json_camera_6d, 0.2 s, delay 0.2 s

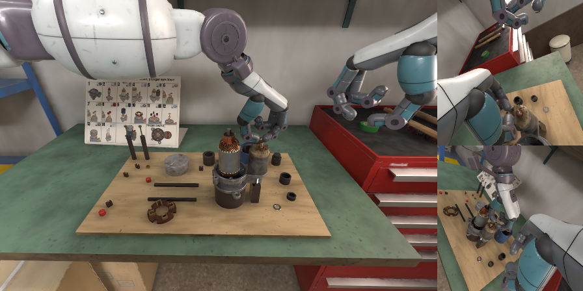R 248 -41 336, 0 85 52, -52 -44 73, 7, tips 24 39 134, 26 78 136, 9 54 93. L 101 -11 481, -7 85 52, -93 13 -33, 0, tips 24 -45 134, 27 -73 136, 9 -54 93. Base. Camera 436, 0 -86 -52
{"right": {"position": [0.248, -0.041, 0.336], "rotation": [-0.856, 0.268, -0.442, -0.517, -0.445, 0.731], "gripper": 0.007, "thumb": [0.024, 0.039, 0.134], "index": [0.026, 0.078, 0.136], "middle": [0.009, 0.054, 0.093]}, "left": {"position": [0.101, -0.011, 0.481], "rotation": [0.349, 0.512, -0.785, -0.934, 0.127, -0.333], "gripper": 0.000, "thumb": [0.024, -0.045, 0.134], "index": [0.027, -0.073, 0.136], "middle": [0.009, -0.054, 0.093]}, "base": [0.000, 0.000, 0.000]}

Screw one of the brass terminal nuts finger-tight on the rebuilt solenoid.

{"right": {"position": [0.248, -0.041, 0.337], "rotation": [-0.856, 0.268, -0.443, -0.517, -0.444, 0.731], "gripper": 0.007, "thumb": [0.024, 0.039, 0.134], "index": [0.026, 0.078, 0.136], "middle": [0.009, 0.054, 0.093]}, "left": {"position": [0.103, -0.009, 0.483], "rotation": [-0.317, 0.475, -0.821, -0.946, -0.224, 0.236], "gripper": 0.000, "thumb": [0.025, -0.050, 0.131], "index": [0.028, -0.066, 0.133], "middle": [0.009, -0.054, 0.088]}, "base": [0.000, 0.000, 0.000]}
